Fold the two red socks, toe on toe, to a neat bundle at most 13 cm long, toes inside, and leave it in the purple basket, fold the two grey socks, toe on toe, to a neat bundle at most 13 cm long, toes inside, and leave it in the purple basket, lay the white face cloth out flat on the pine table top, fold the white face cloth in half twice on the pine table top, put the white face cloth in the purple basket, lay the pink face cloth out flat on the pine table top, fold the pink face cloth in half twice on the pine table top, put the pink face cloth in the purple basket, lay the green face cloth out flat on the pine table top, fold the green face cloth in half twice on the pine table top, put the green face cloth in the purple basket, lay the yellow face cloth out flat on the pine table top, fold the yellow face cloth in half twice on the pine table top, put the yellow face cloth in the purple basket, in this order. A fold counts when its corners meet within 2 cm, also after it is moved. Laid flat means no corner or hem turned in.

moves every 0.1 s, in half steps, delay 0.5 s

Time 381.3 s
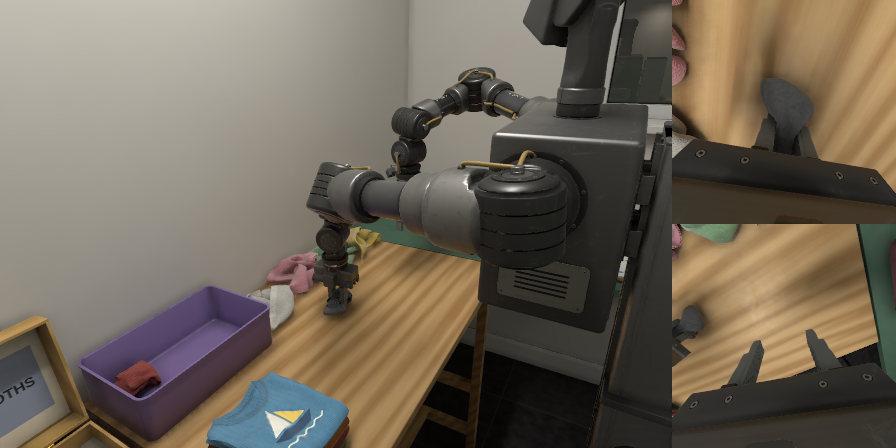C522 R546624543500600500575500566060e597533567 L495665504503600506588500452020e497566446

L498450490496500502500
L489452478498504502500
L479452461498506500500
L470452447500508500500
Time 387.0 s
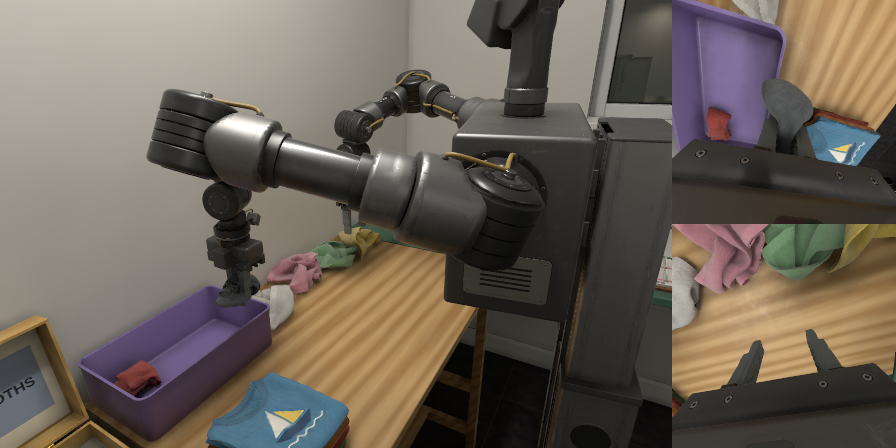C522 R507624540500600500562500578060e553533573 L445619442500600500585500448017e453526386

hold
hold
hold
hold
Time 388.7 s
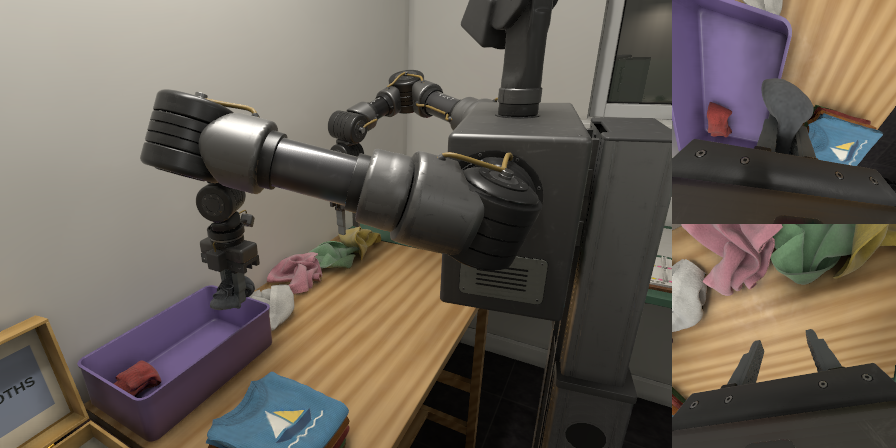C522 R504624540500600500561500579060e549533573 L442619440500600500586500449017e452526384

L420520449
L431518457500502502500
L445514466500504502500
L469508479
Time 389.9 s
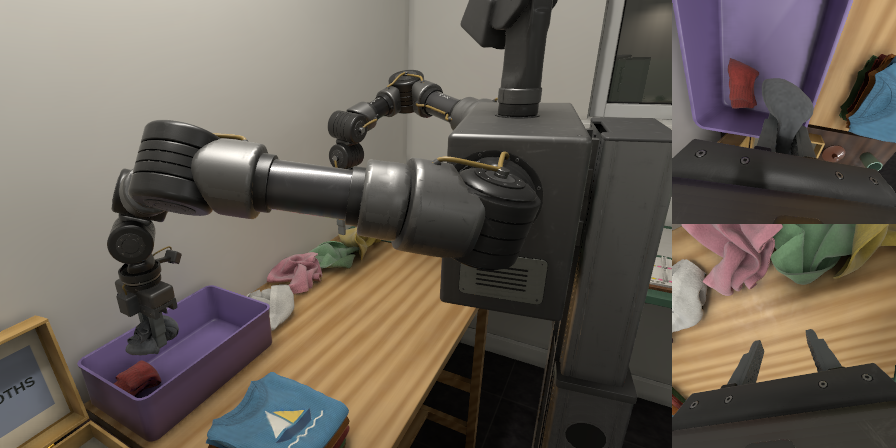C522 R504624540500600500561500579060e549533573 L409628419500600500583500444017e449534378

L482562493
L486560495
L492552498
L496544498
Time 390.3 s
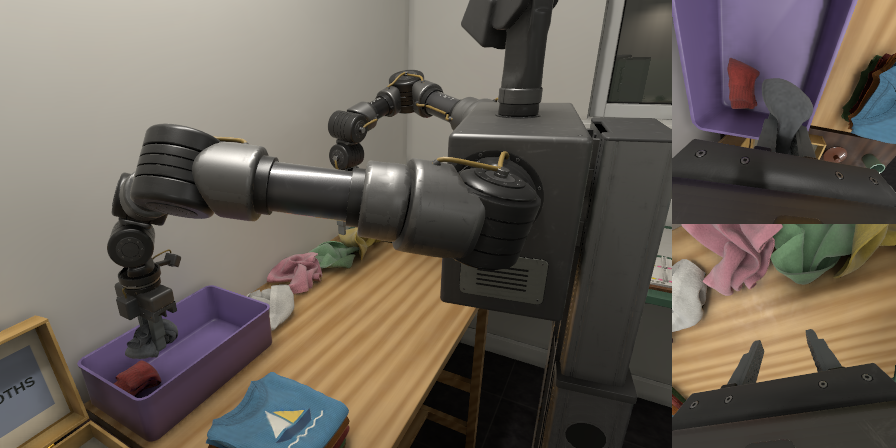C522 R504624540500600500561500579060e549533573 L408631419500600500583500445017e449536379

L498540498
L500540498
L500540498
L500536500
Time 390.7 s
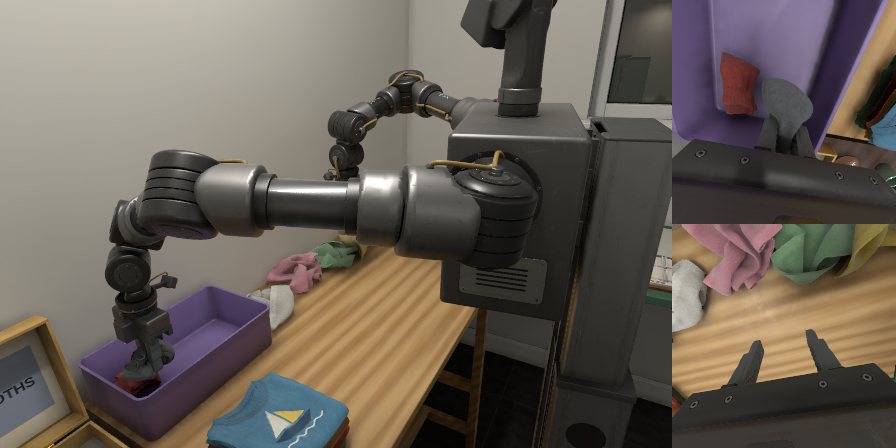C522 R504624540500600500561500579060e549533573 L405643418500600500583500445017e448545382

L500534500
L500530500
L500526498
L500520500
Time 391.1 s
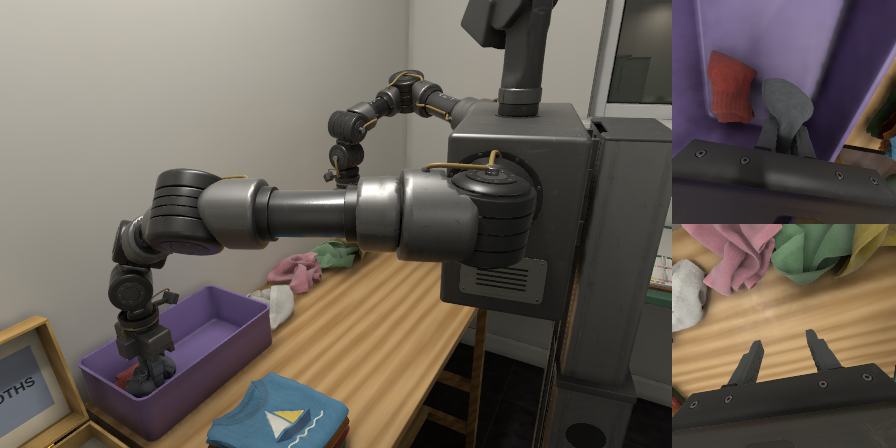C522 R504624540500600500561500579060e549533573 L404651418500600500583500445017e448552384

L500512500
hold
hold
hold
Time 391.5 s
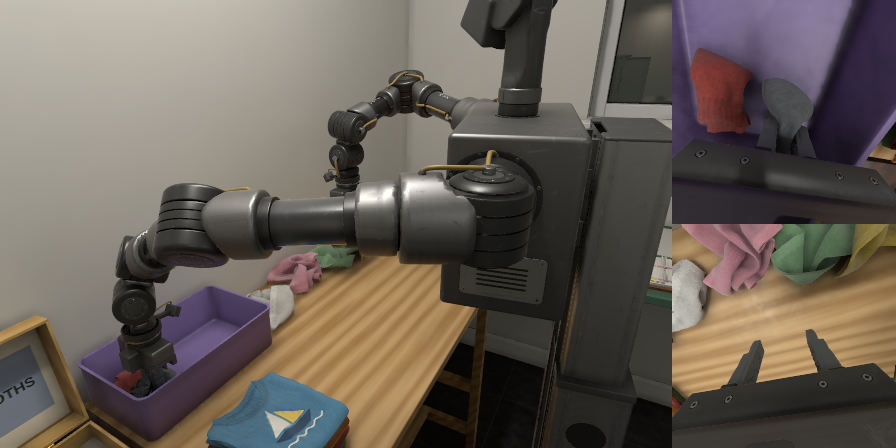C522 R504624540500600500561500579060e549533573 L404658418500600500583500445017e449557386

L500500500500500500540
L500500500500500500540
L500500500500500500540
L500498500500500500535
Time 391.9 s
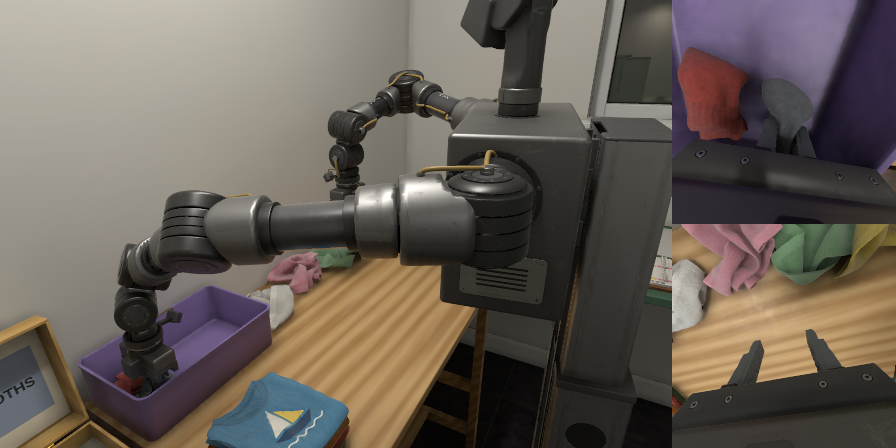C522 R504624540500600500561500579060e549533573 L404661418500600500583500445017e449559386

hold
hold
hold
hold
hold
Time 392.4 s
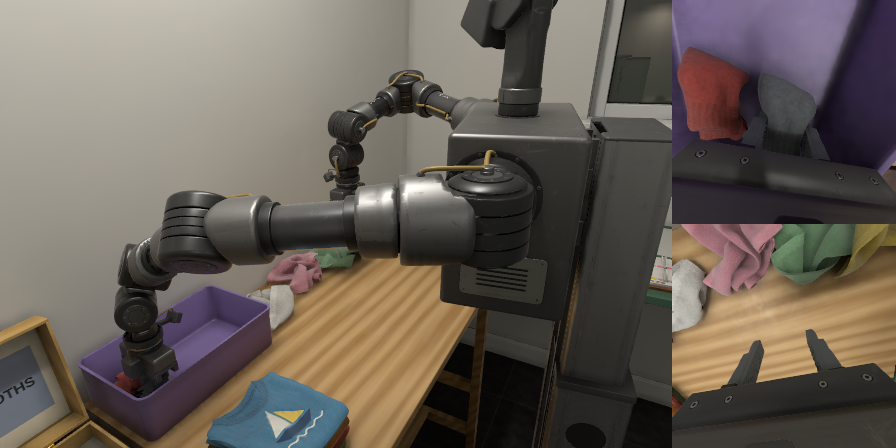C522 R504624540500600500561500579060e549533573 L404661418500600500583500445047e449559387

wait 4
L500488498
L500476498
L500462500
L502454500
L500450500
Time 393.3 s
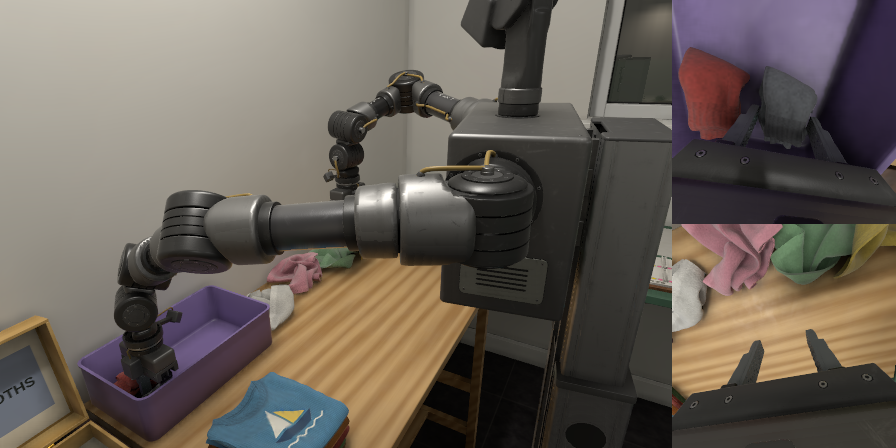C522 R504624540500600500561500579060e549533573 L404661418500600500583500445068e449559387

L500446500
L502440504
L504430508500498500500
L508426512500496498500
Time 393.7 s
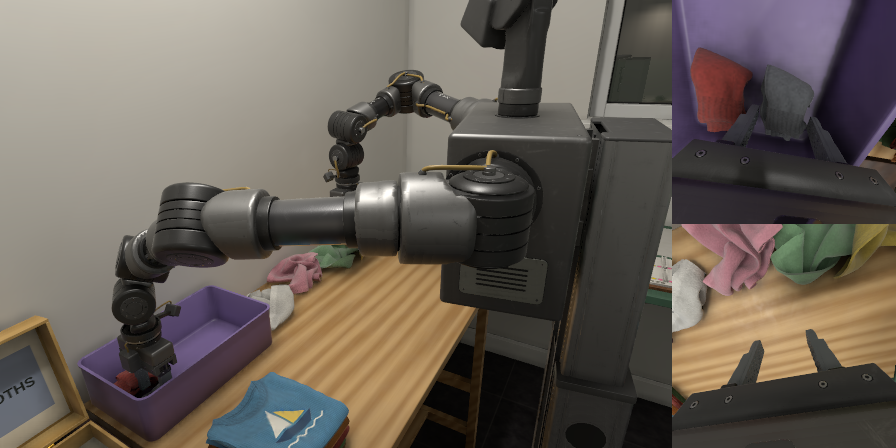C522 R504624540500600500561500579060e549533573 L404656417500600500583500445068e449556385

L507424516500496498500
L507432516500496500500
L506446512
L504468506500498500500
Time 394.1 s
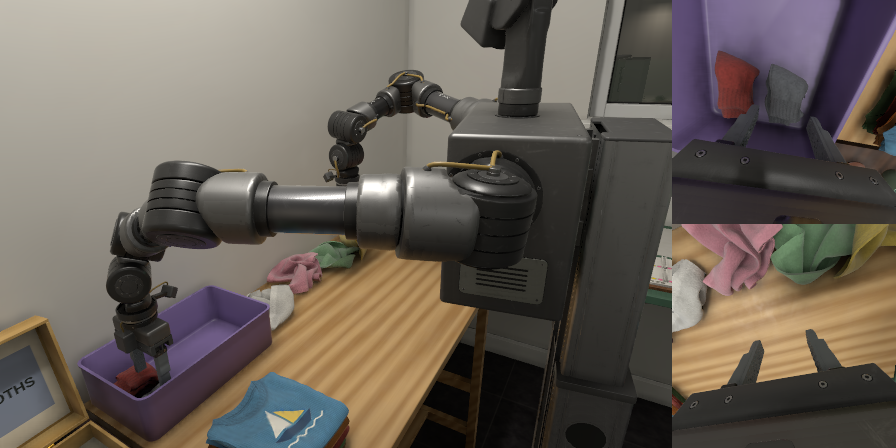C522 R504624540500600500561500579060e549533573 L404645418500600500583500445068e448548383

hold
hold
hold
L500500500
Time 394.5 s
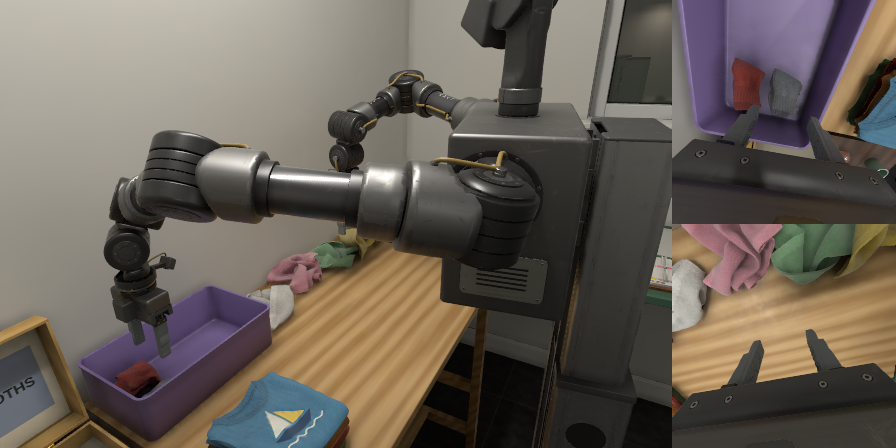C522 R504624540500600500561500579060e549533573 L405631421500600500585501447068e449538382

R498500498 L502498500500498500500
R488502494504500504500 L508498500500486500500
R477502485508498510500 L516496501500472500497
R467504479508498512500 L524494501500464500500
R459506472508498512497 L528492499500462500500
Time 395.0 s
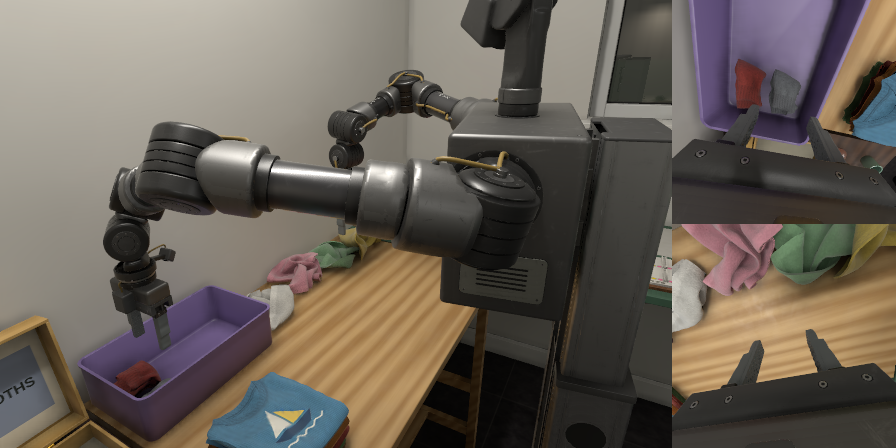C522 R504624540500600500561500579060e549533573 L406628421500600500585500447068e449536382

R451508470510498512500 L532492499500464500500
R445508466510498512500 L538490501500464498496
R441506462509498514500 L542490504500462498500
R439506460509498514500 L544490502500462500500
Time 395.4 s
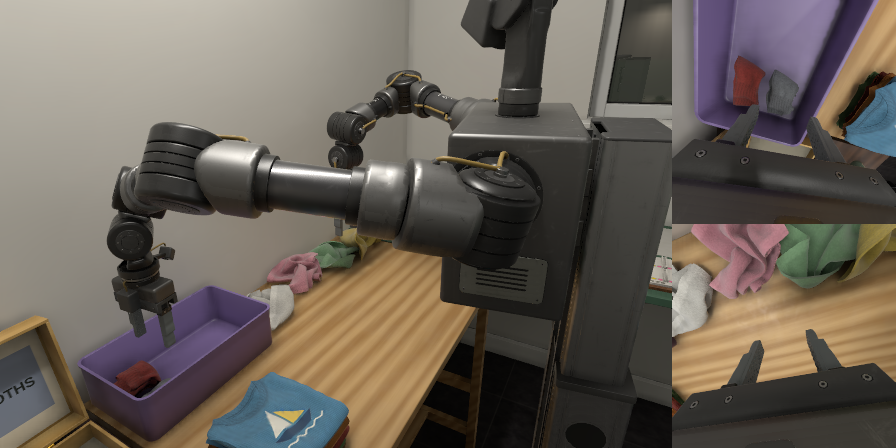C522 R501624538496600503560500580060e547533572 L408628422500600500591500458066e449536381

R437508458510498512500 L546488502500464500500
R436510456510498512497 L546488502500464500497
R434508456510498512500e444502446 L546488504500462500500
R433508458507498514500e448504444 L546490502500462498500e503488484
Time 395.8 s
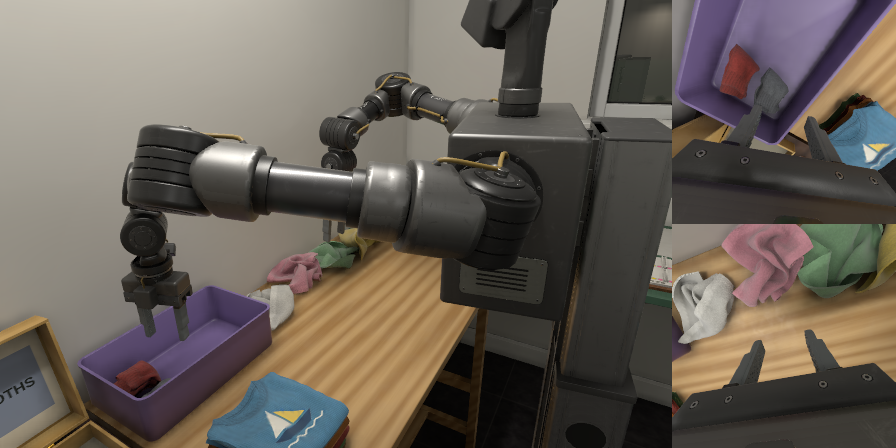C522 R491626532488599509559500581057e539533567 L414626422500600500598500482061e449535376

R435508458507498514500 L546488502500464498500e504482488
R437508458509498514500 L546488502500464500496e504482490
R441506462510498512500 L544488502500462500500e502488490
R443506464510498512497 L540490501500462500500e504482496
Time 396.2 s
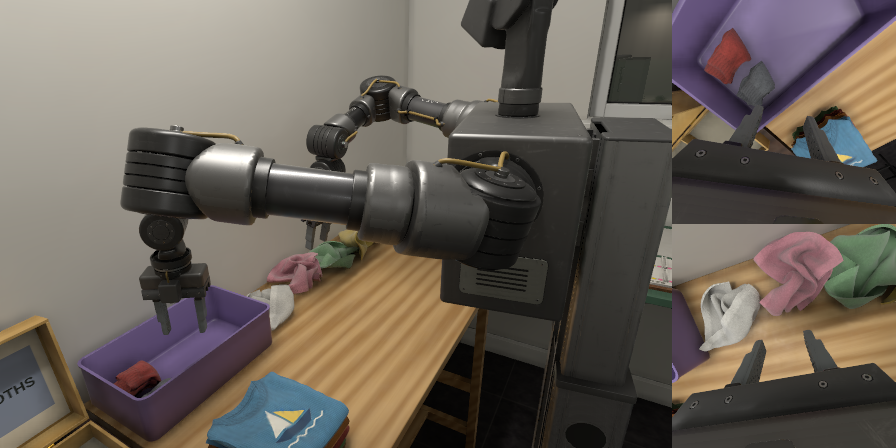C522 R479628524479597515558500581054e528535558 L423624422500600500600500507058e449534371

R449506466510498512500 L536492501500462498500
R455506470509498514500 L534492503500464498497
R461502477507498514500 L528492503500462500500e502490498
R467502481508498512500 L522494501500464500500e504482500
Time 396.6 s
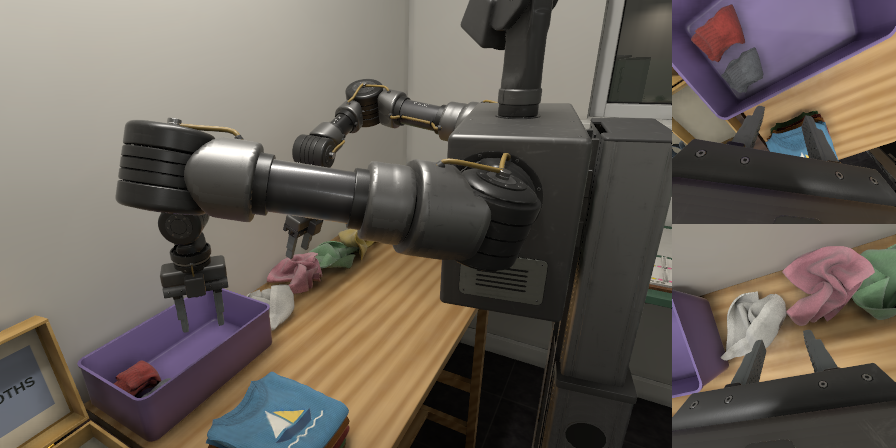C522 R466629516471593520557500582054e518536547 L432622423499600500595501532054e450532368

R480500489506498508500 L514496501500476500500e504482502
hold
hold
hold
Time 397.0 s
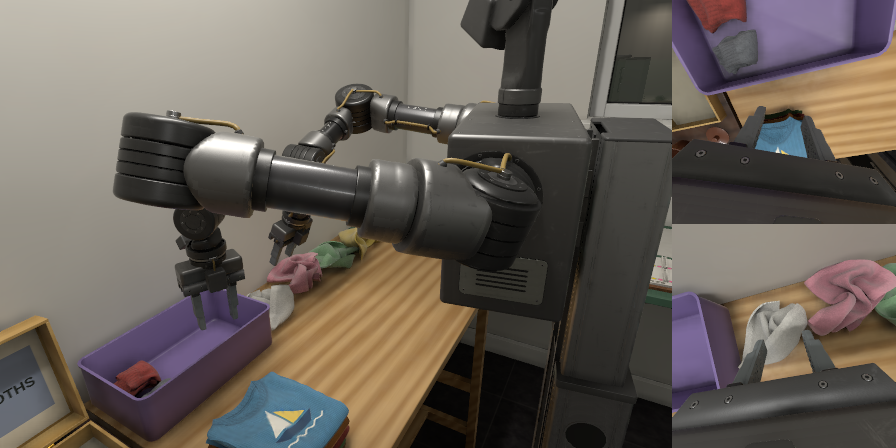C522 R456630509463589525556500583051e511538537 L439620423500600500583500555051e450529367

R500502500494514504497
R498506502488526508500
R496508502484534507500
R494508504484534507500
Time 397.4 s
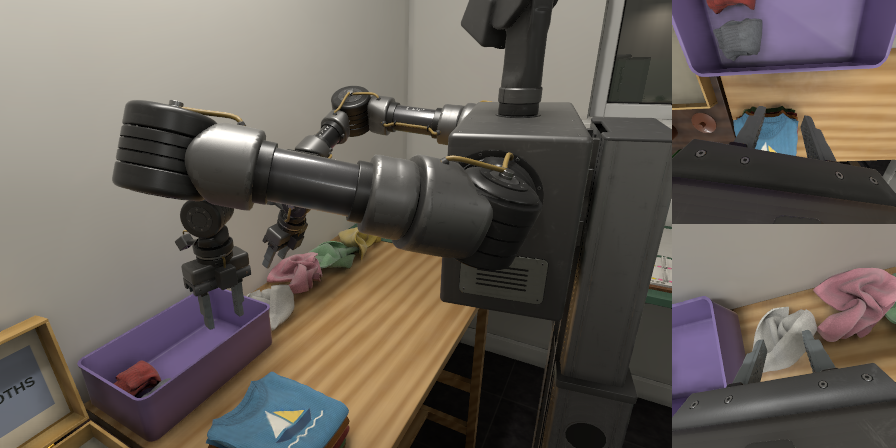C522 R452630507458587528555500583051e508539532 L441619423500600500575500566051e451527367

R494508506486534507500
R494508506486534509500
R492510504484534509500
R492510506484534509496
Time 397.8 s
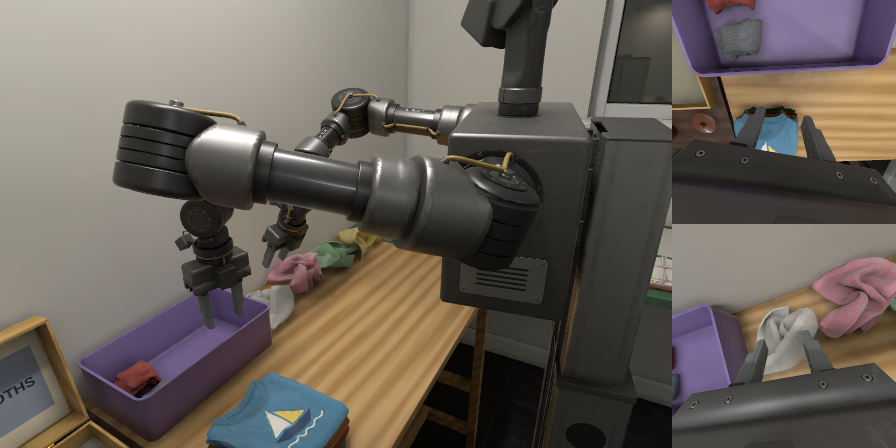C522 R452631507459587528564506577048e508540533 L441619423500600500575500566051e451527367

R492512506484534507500
R490512506486534507500
R490512506486534507500
R490512504486534509500
